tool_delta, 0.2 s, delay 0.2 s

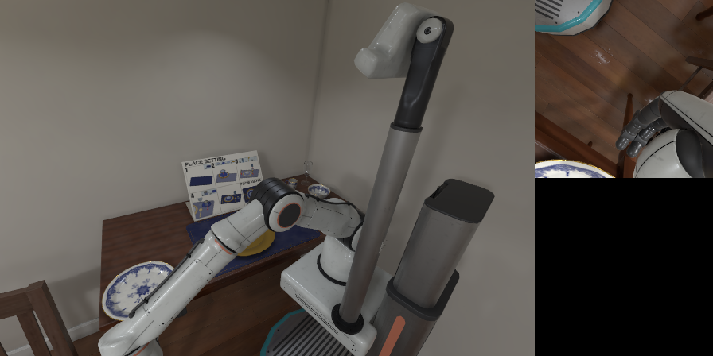R -333 753 458, -46 37 81, 18 93 -33, 49, tips 21 31 177, 30 101 178, 6 101 178, -18 102 173, -39 105 155. Base. Camera 770, 2 46 89, 100 -4 0

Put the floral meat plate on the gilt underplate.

R504492529501500500481t500510500i500490500m500490500r500490500l500490500 B500500500
